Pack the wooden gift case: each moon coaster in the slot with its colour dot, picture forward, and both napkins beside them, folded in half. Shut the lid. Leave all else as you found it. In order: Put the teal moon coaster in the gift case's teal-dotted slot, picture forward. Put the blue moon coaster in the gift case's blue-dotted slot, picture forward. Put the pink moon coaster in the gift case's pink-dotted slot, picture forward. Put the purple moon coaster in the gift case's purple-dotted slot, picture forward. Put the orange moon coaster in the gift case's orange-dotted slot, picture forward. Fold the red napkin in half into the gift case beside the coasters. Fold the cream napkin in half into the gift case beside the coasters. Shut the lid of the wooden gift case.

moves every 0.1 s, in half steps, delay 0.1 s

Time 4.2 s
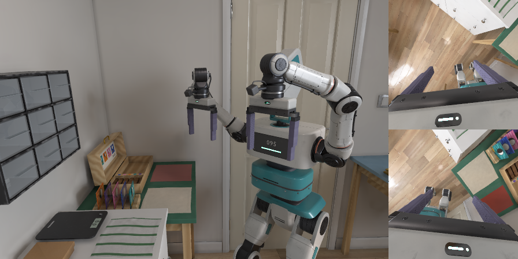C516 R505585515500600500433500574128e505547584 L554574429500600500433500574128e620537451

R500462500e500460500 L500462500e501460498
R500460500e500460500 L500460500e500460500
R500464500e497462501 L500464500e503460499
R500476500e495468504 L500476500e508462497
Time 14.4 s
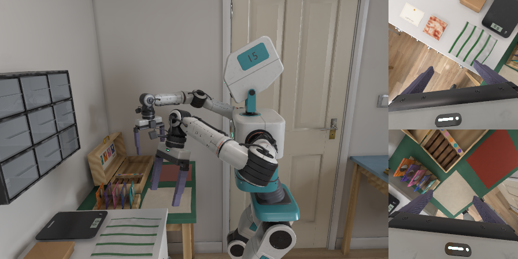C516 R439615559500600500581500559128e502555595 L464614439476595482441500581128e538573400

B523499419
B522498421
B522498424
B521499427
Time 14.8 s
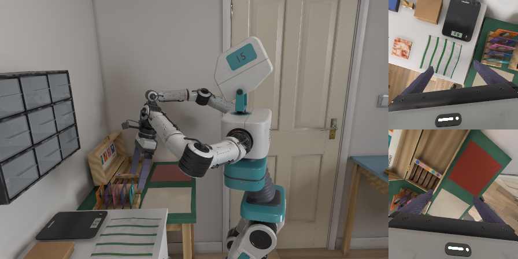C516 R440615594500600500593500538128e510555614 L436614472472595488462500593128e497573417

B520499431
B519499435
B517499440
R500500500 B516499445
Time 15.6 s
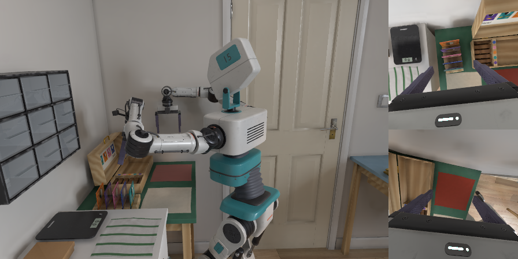C516 R456615643500600500600500503128e530555637 L410614530469595499497500600128e447573458

L499500497 B507500476
B505500483
R498500499 L499500497 B503500490
hold
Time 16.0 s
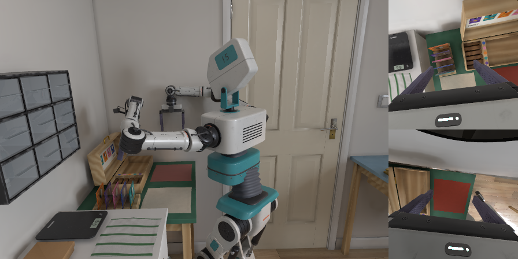C516 R460615651500600500600500497128e535555641 L407614541469595501503500600128e438573469

hold
hold
hold
L501504498
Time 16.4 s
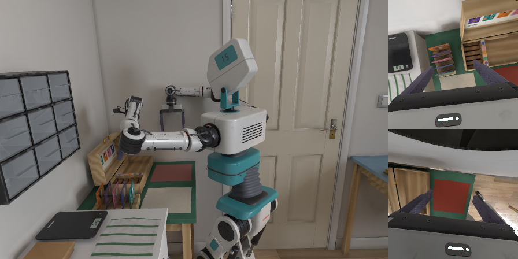C516 R460615651500600500600500497128e535555641 L407614541469595501504500600128e438573470

L506518488499498497500
L515536474500494496500
L524558456502492492500
L530574446501490489500
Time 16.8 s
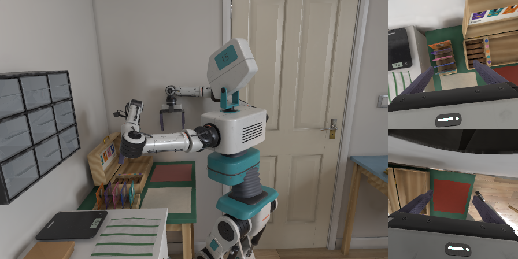C516 R460615651500600500600500497128e535555641 L409619537471596500501500600128e439576467

L529582447498490490500
L526580457500492491500
L518572469499494493500
L510562480
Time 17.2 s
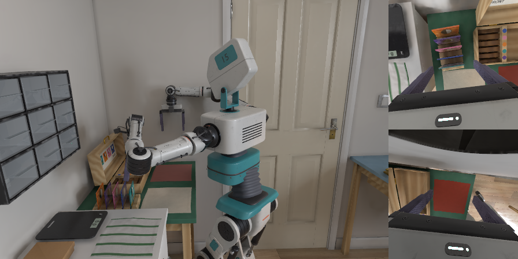C516 R460615651500600500600500497128e535555641 L415636527478598499494500600128e446589457

L506544492
L503526499
L500510500
hold
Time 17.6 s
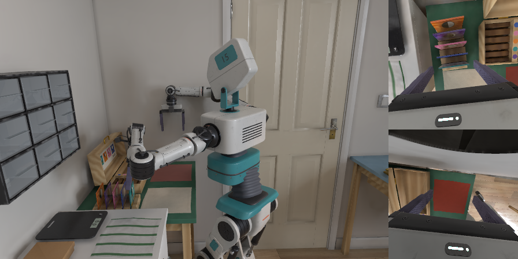C516 R460615651500600500600500497128e535555641 L416645525479598498493500600128e449592455

L500500500
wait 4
L497514501
L496530503501498498500
L499538502
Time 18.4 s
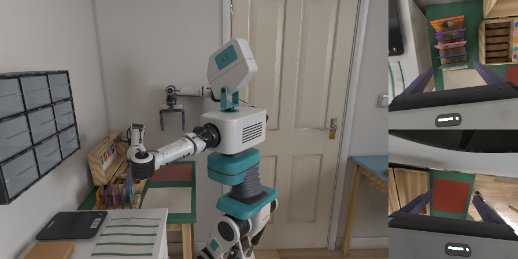C516 R460615651500600500600500497128e535555641 L416646525479598498493500600128e449592455

L500538500
L500534500
L500530500
L500516500
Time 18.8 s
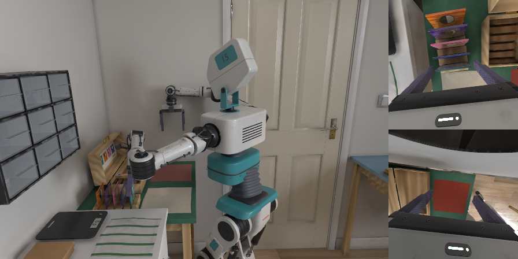C516 R460615651500600500600500497128e535555641 L416654525480598498493500600128e449592454

hold
hold
L500500500
L500500500502500501474
hold
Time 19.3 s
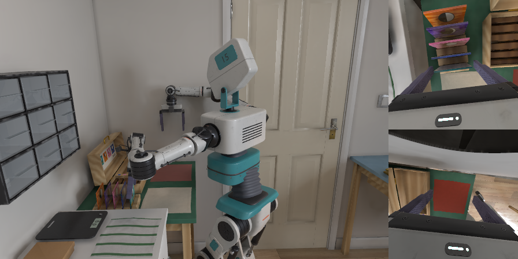C516 R460615651500600500600500497128e535555641 L416656525480598498493500600128e449592454

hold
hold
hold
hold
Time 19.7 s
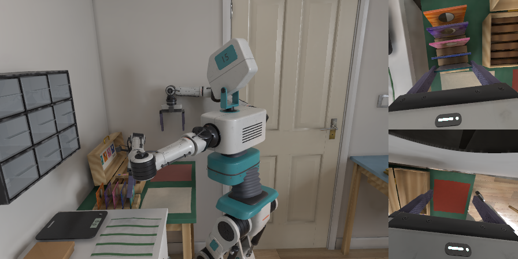C516 R460615651500600500600500497128e535555641 L416656525480598499493499600107e450593454

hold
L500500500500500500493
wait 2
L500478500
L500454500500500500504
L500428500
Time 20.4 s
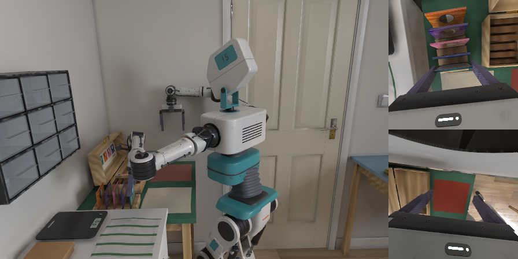C516 R460615651500600500600500497128e535555641 L416653525480598499493499600108e450593454

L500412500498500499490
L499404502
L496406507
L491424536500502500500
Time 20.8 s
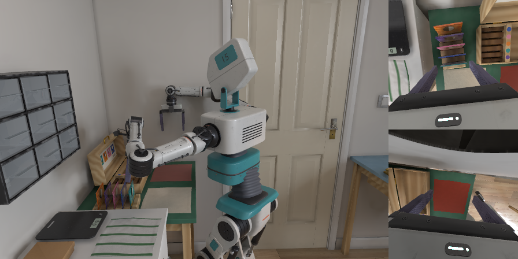C516 R460615651500600500600500497128e535555641 L416634526480598499493500600101e447590456

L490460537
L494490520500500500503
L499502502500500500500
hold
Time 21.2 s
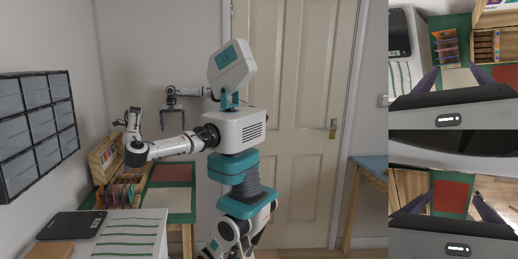C516 R460615651500600500600500497128e535555641 L414626531480598499493500600098e442584462

hold
L500502500500500500530
L500518491
L500536482
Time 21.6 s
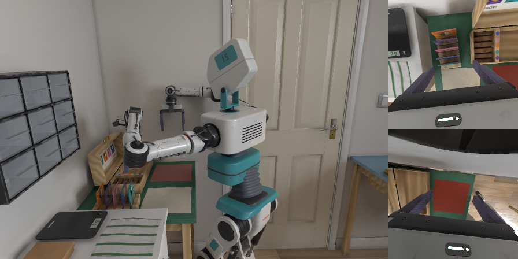C516 R460615651500600500600500497128e535555641 L414627531480598499494500600128e442584461

L500552478
L499560479499500502500
L501558485
L502548492
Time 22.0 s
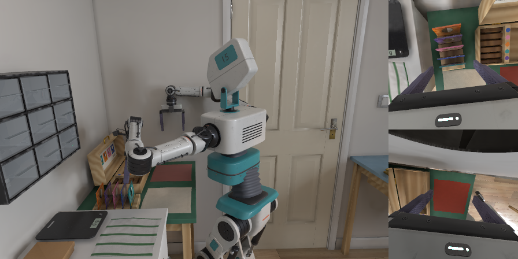C516 R460615651500600500600500497128e535555641 L414638526479598498494500600128e446589457

L500532496
L498518499
L500508500
hold
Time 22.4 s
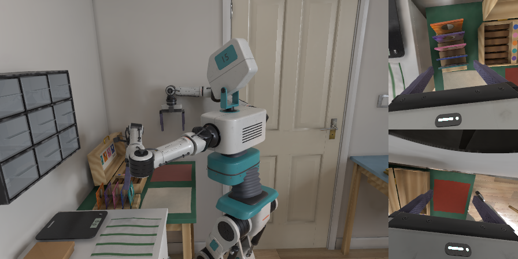C516 R460615651500600500600500497128e535555641 L414645525479598498494500600128e448590455

hold
hold
L500514500
L499528502
L500538500
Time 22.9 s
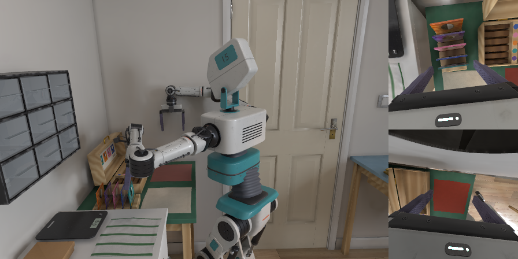C516 R460615651500600500600500497128e535555641 L414646526479598499494500600128e448590455

L500540500
L500536500
L500528500
L500516500
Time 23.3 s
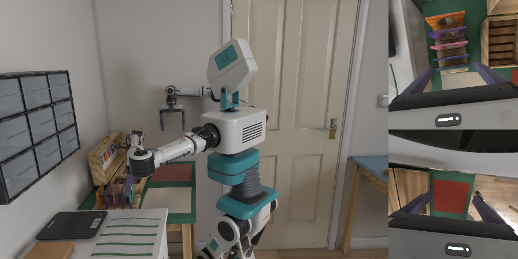C516 R460615651500600500600500497128e535555641 L414654526479598498493500600128e449591454

hold
hold
hold
L500500500500500500474
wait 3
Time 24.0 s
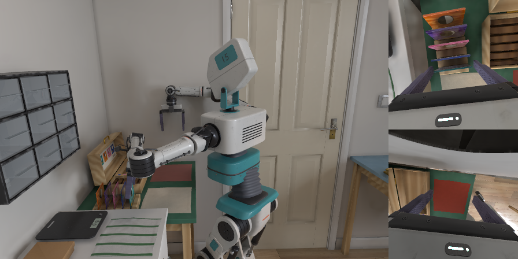C516 R460615651500600500600500497128e535555641 L414656526479598499493500600128e449591454

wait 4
L500500500500500500493
hold
hold
L500478500500500500504
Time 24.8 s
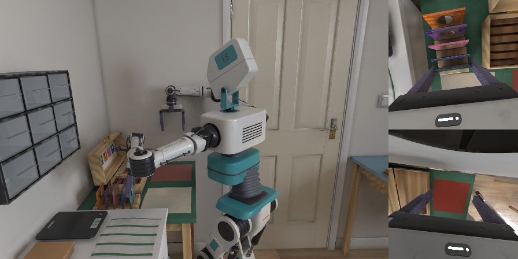C516 R460615651500600500600500497128e535555641 L414656526479598499493500600107e449591454

L500454500
L500428500
L500412500
L499402502
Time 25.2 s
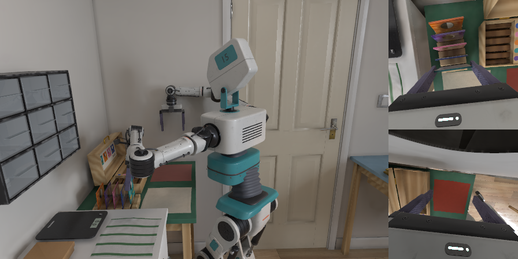C516 R460615651500600500600500497128e535555641 L414645526479598499494500600107e449590455

L498404508
L493422537
L483446568500502500500
L479472590500504500500e451440574
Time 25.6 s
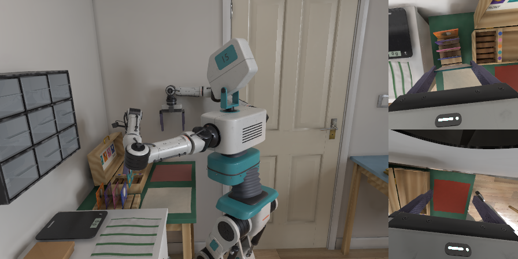C516 R460615651500600500600500497128e535555641 L413626531479598499494500600107e443585460

L478492601500504500500
L478498605502504501500
L479502608502504501500
L477502607502504501500
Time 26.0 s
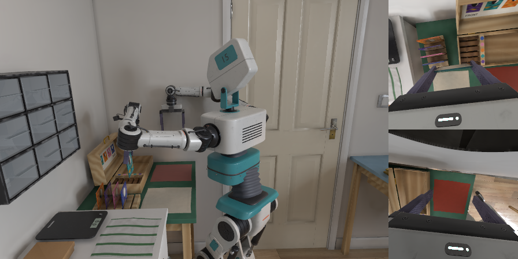C516 R460615651500600500600500497128e535555641 L409624553480598499497501600107e433573478

L478508601502504501500
L483530577504504502500e487488561
L489552548
L494564521502502501500
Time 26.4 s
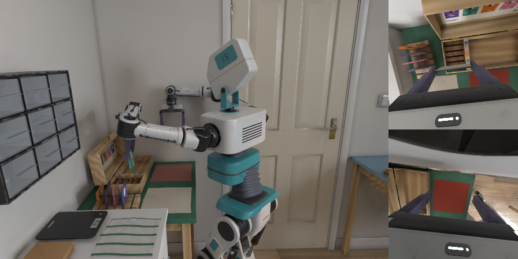C516 R460615651500600500600500497128e535555641 L405628572480598500499500600107e428568497

L497564505
L500550500
L501530498
L501514498
